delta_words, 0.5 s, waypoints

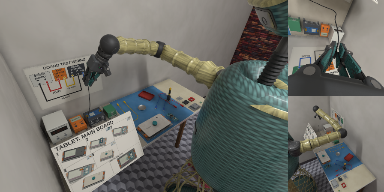R -273 403 669, -57 82 1, -66 -44 -61, 11. Base. Camera 853, 3 59 81, 100 -4 0

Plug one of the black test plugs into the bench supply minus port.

R left 5 down 3 near 4 tipaway 1 ccw 1 close 11 B500500500
